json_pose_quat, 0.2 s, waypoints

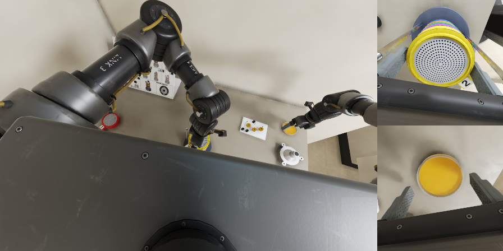R 523 -557 39, 0 0 -100, 29 -96 0, 102. L 294 -1 163, 1 0 -100, -98 22 0, 110. Base. Camera 108 11 751, 39 8 -92, 20 -98 0
{"right": {"position": [0.523, -0.557, 0.039], "rotation": [0.001, -0.989, -0.148, 0.001], "gripper": 0.102}, "left": {"position": [0.294, -0.001, 0.163], "rotation": [0.003, -0.624, 0.781, 0.000], "gripper": 0.110}, "base": [0.000, 0.000, 0.000]}

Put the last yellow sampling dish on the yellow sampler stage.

{"right": {"position": [0.523, -0.558, 0.019], "gripper": 0.084}}
